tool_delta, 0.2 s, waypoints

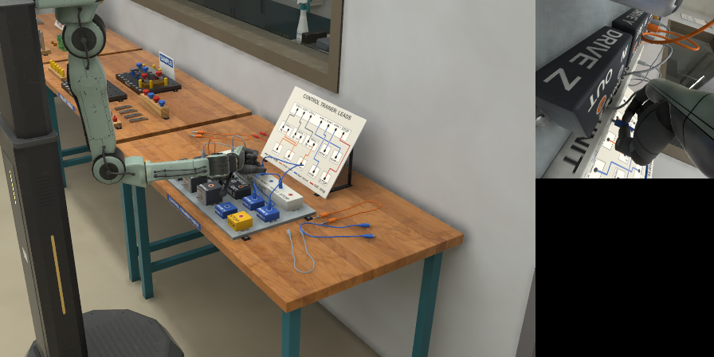R -6 999 2125, 87 34 36, -38 0 93, 0, tips 22 42 129, 25 66 132, 8 54 76, -14 52 67. Base. Camera 1078, 0 44 90, 100 -1 0

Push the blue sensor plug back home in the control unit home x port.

R505500502500500500501t503518491i503484490m500500500r500499500 B500500500
